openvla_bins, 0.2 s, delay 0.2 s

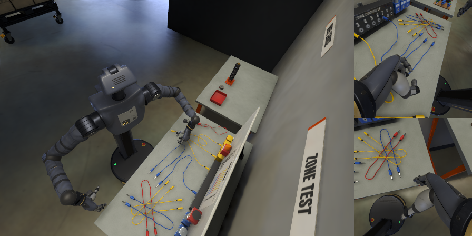R -475 492 1031, 16 -4 99, 34 94 -2, 96, tips 15 -12 123, 21 106 124, 4 106 125, -13 107 122, -28 104 102. L -1 169 1354, -76 31 58, -12 -93 33, 14, tips 17 -27 106, 17 -67 108, 7 -44 74, -10 -40 66, -21 -39 60. Base. Camera 1311, 11 -56 -82

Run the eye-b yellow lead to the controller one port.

128 128 128 128 128 128 255 128 128 128 128 128 128 128 128 128 128 128 128 128 128 128 127 110 141 114 145 131 37 128 128 128 128 128 128 128 128 128 128 128 128 128 128 128 128 128 128
